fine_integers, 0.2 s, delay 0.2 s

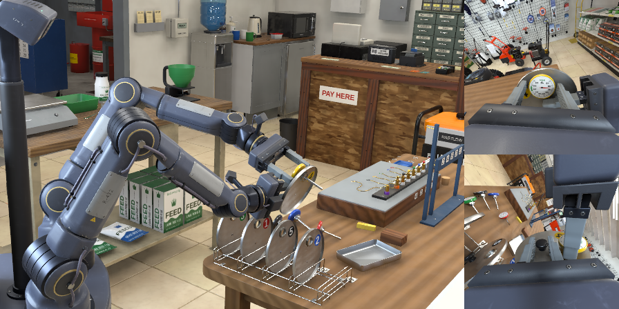R 645 -5 244, 83 54 -10, 26 -23 94, 25. L 661 -15 300, 61 -71 -35, -79 -52 -31, 62. Camera 157 -1431 793, 22 93 -29, 98 -22 3
64508,-459,24405,12719,16181,17578,2492,66095,-1455,29993,19552,-13396,15804,6192

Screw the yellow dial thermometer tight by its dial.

64493,-483,24438,12695,16170,17577,91,66048,-1530,30016,20882,-4759,11886,5691
